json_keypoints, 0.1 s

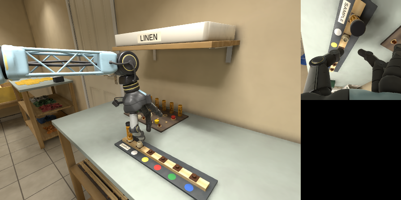R 608 4 89, 16 -14 -98, 79 61 5, 42, tips 0 -33 176, 30 122 159, 0 32 178, -30 123 158. Camera 358 -481 416, 48 81 -33, 85 -52 -5
{"arm": {"points": [589.2, 20.5, 206.6, 583.9, -14.5, 87.9, 632.9, 22.9, 90.7], "thumb": [0.0, -33.2, 175.7], "index": [30.3, 122.4, 158.9], "middle": [0.0, 31.8, 178.4], "ring": [-30.3, 123.4, 158.3]}}

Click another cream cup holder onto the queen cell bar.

{"arm": {"points": [623.7, 56.2, 194.5, 620.1, 16.5, 77.1, 671.0, 52.4, 80.0], "thumb": [0.0, -33.5, 175.7], "index": [30.3, 123.8, 157.8], "ring": [-30.3, 123.9, 157.2]}}
